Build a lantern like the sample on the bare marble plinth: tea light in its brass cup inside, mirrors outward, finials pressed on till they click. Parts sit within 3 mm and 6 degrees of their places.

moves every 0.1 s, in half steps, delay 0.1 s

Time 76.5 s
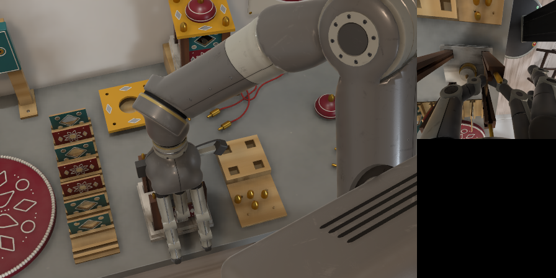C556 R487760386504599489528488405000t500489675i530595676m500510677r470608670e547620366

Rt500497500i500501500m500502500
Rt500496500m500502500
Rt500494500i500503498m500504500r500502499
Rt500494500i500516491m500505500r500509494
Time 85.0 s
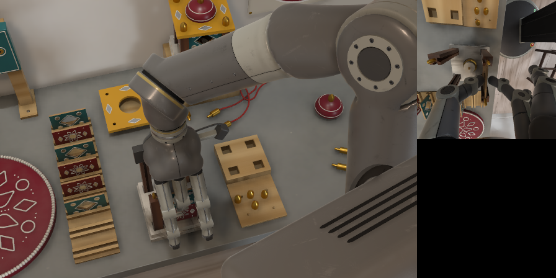C556 R487746385504599491528490405012t500481675i530607671m500516678r470606670e549614353

R500498500i500518487r500516490
R502484501i500512491m500501500r500511492
R499470502i500508493r500508494
R492456502r500506495
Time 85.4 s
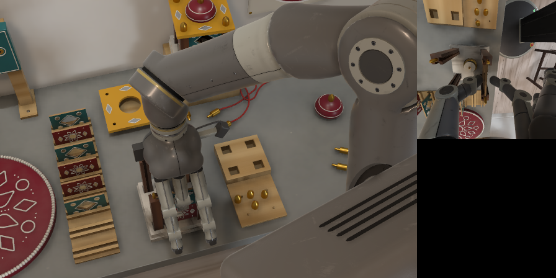C556 R487742385504599491528490405014t500480676i530622660m500517678r470622659e550613350

R478448501i500502498r500504497
R449454505i500503497
R417470508i500503497r500501499
R399498511i500505496
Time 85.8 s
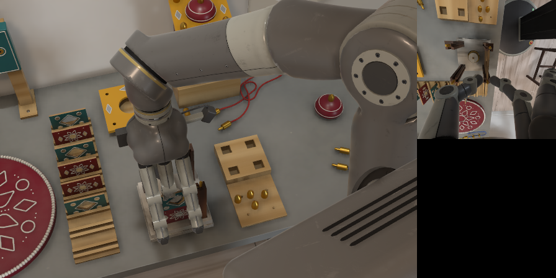C556 R473733386504599491528490405014t500480676i530619662m500517678r470624658e547614351

R394526512i500505496
R400550521499500502500r500503497
R412568532498502503500i500503497
R419572544
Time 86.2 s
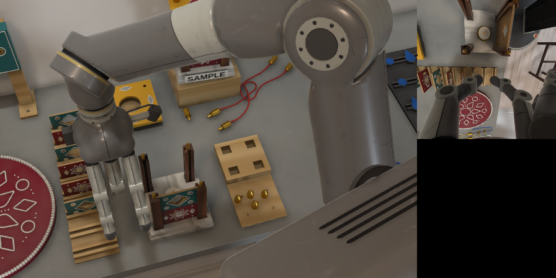C556 R454743391505599489528488405014t500480676i530624658m500517678r470622660e533626371

R424566551
R433554552501500503500
R446540545
R463526532
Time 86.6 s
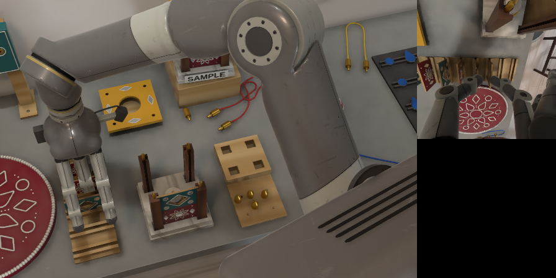C556 R439755401504599488527487405014t500480676i530624657m500517678r470622659e520641383

R480516519
R492508509
hold
hold
